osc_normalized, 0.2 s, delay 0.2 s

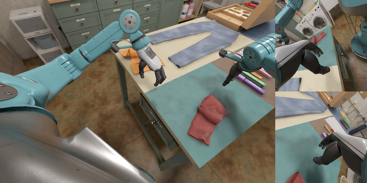R 685 -82 886, -7 1 -100, 98 -21 -7, 44, tips 15 17 124, 21 77 125, 4 77 125. L 466 198 911, -1 0 -100, 0 100 0, 54, tips 15 -12 124, 21 -81 125, 4 -81 125. Base. Camera 158 42 1285, 49 34 -80, 58 -82 0

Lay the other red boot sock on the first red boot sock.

[0.000, 0.000, 0.000, 0.000, 0.000, 0.000, 0.07, 0.000, 0.000, 0.000, 0.000, 0.000, 0.000, 0.000, 0.000, 0.000, 0.000, 0.000, 0.000, 0.000, 0.000, 0.000, -0.13, 0.000, 0.000, 0.000, 0.000, 0.000, 0.000, 0.000, 0.000, 0.000, -0.277, 0.000, 0.000]
